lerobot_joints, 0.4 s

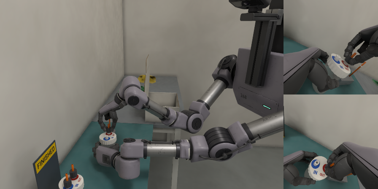R joints 45 -16 80 -33 -93 27, 654 -202 145, 0 1 -100, 87 -50 0, 15, tips 15 31 124, 22 61 125, 5 62 124, -12 43 56, -28 40 51. L joints 51 -20 38 62 -54 0, 660 -180 73, -26 -92 -28, -96 28 -1, 56, tips 16 -13 124, 24 -84 125, 5 -85 125, -14 -83 122, -34 -77 109. Torso joints 407. Base. Camera 732 624 594, -25 -91 -33, -96 27 0
{"right_j1.pos": 45.2, "right_j2.pos": -16.1, "right_j3.pos": 80.0, "right_j4.pos": -32.9, "right_j5.pos": -93.3, "right_j6.pos": 27.0, "right_grip.pos": 16, "right_thumb_x.pos": 15.3, "right_thumb_y.pos": 31.3, "right_thumb_z.pos": 124.1, "right_index_x.pos": 21.7, "right_index_y.pos": 61.1, "right_index_z.pos": 125.3, "right_middle_x.pos": 5.0, "right_middle_y.pos": 61.6, "right_middle_z.pos": 124.5, "right_ring_x.pos": -11.8, "right_ring_y.pos": 43.3, "right_ring_z.pos": 55.5, "right_little_x.pos": -27.8, "right_little_y.pos": 40.2, "right_little_z.pos": 50.5, "left_j1.pos": 50.7, "left_j2.pos": -19.9, "left_j3.pos": 38.2, "left_j4.pos": 61.6, "left_j5.pos": -53.6, "left_j6.pos": -0.1, "left_grip.pos": 58, "left_thumb_x.pos": 15.5, "left_thumb_y.pos": -13.2, "left_thumb_z.pos": 124.2, "left_index_x.pos": 23.8, "left_index_y.pos": -83.6, "left_index_z.pos": 125.4, "left_middle_x.pos": 5.0, "left_middle_y.pos": -84.9, "left_middle_z.pos": 125.4, "left_ring_x.pos": -14.0, "left_ring_y.pos": -83.3, "left_ring_z.pos": 121.6, "left_little_x.pos": -34.4, "left_little_y.pos": -77.3, "left_little_z.pos": 109.1, "t1.pos": 406.5, "forward.pos": 0.0, "left.pos": 0.0, "turn_left.pos": 0.0}

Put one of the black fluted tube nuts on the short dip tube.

{"right_j1.pos": 44.7, "right_j2.pos": -15.6, "right_j3.pos": 81.7, "right_j4.pos": -30.0, "right_j5.pos": -93.1, "right_j6.pos": 22.8, "right_grip.pos": 0, "right_thumb_x.pos": 17.2, "right_thumb_y.pos": 44.2, "right_thumb_z.pos": 120.1, "right_index_x.pos": 21.7, "right_index_y.pos": 55.0, "right_index_z.pos": 123.6, "right_middle_x.pos": 5.0, "right_middle_y.pos": 54.7, "right_middle_z.pos": 121.8, "right_ring_x.pos": -11.6, "right_ring_y.pos": 43.4, "right_ring_z.pos": 55.5, "right_little_x.pos": -27.4, "right_little_y.pos": 39.5, "right_little_z.pos": 51.1, "left_j1.pos": 50.4, "left_j2.pos": -19.9, "left_j3.pos": 38.9, "left_j4.pos": 61.3, "left_j5.pos": -53.8, "left_j6.pos": 0.2, "left_grip.pos": 43, "left_thumb_x.pos": 21.9, "left_thumb_y.pos": -72.2, "left_thumb_z.pos": 97.2, "left_index_x.pos": 20.8, "left_index_y.pos": -48.1, "left_index_z.pos": 116.4, "left_middle_x.pos": 5.0, "left_middle_y.pos": -63.5, "left_middle_z.pos": 120.1, "left_ring_x.pos": -14.1, "left_ring_y.pos": -73.5, "left_ring_z.pos": 120.7, "left_little_x.pos": -34.0, "left_little_y.pos": -77.2, "left_little_z.pos": 109.1, "t1.pos": 406.2, "forward.pos": -0.1, "left.pos": 0.0, "turn_left.pos": 0.0}
